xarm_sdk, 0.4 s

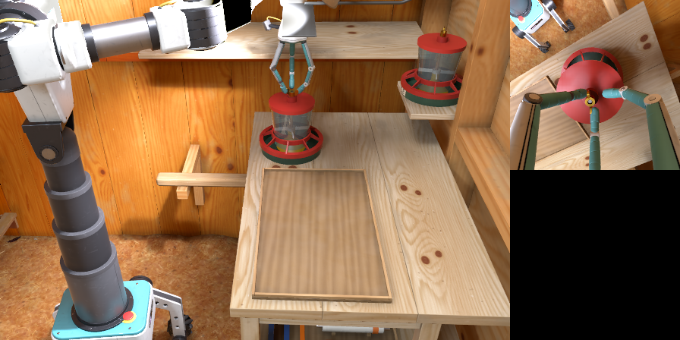R 631 177 198, 0 0 -100, 91 40 0, 29, tips 0 -21 199, 18 11 200, -18 10 200. Base. Camera 449 -1154 840, 4 82 -57, 100 -7 -2
arm.set_servo_cartesian([631.1, 177.1, 198.0, -179.8, 0.0, 113.9])
arm.set_gripper_position(139)
arm.move_thumb(0.0, -20.5, 199.5)
arm.move_index(17.6, 10.7, 199.7)
arm.move_middle(-18.2, 10.3, 199.6)
base.move(0.0, 0.0, 0.0)

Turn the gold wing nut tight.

arm.set_servo_cartesian([638.6, 172.0, 198.0, -179.7, 0.0, 57.1])
arm.set_gripper_position(137)
arm.move_thumb(0.0, -19.7, 198.7)
arm.move_index(17.7, 10.8, 199.2)
arm.move_middle(-18.3, 9.7, 199.6)
base.move(0.1, -0.1, 0.0)
